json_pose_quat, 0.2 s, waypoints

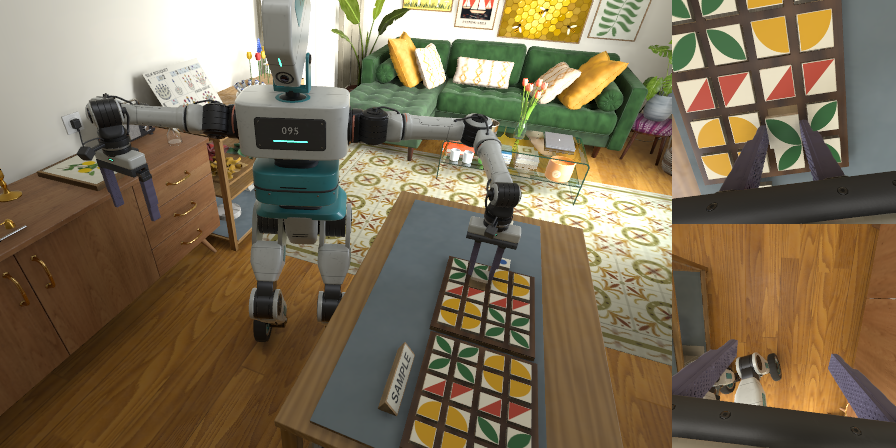R 350 -390 240, 0 0 -100, -42 -91 0, 128. L 339 565 64, -1 0 -100, -34 -94 0, 44. Base. Camera 1221 170 818, -82 -3 -57, -5 100 2
{"right": {"position": [0.350, -0.390, 0.240], "rotation": [0.001, -0.976, 0.216, 0.002], "gripper": 0.128}, "left": {"position": [0.339, 0.565, 0.064], "rotation": [0.000, 0.985, -0.172, -0.003], "gripper": 0.044}, "base": [0.000, 0.000, 0.000]}

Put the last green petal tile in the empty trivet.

{"right": {"position": [0.350, -0.390, 0.241]}, "left": {"position": [0.343, 0.561, 0.060], "rotation": [-0.001, 0.985, -0.172, 0.001], "gripper": 0.040}}
